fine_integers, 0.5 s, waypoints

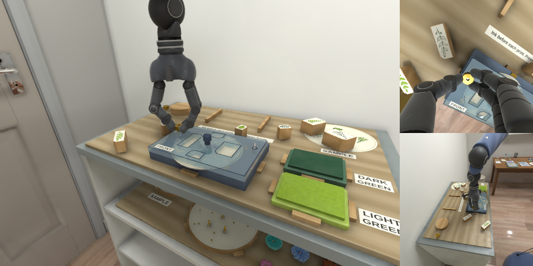R 674 -228 70, -1 0 -100, 55 -83 0, 12, tips 0 -18 175, 15 17 177, -15 16 177. Camera 321 -587 276, 70 57 -43, 61 -79 -5
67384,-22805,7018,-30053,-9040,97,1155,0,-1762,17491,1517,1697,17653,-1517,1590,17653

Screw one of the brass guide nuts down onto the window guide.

67638,-22873,7108,-30808,5965,95,0,0,101,16726,1517,275,17201,-1517,284,17183
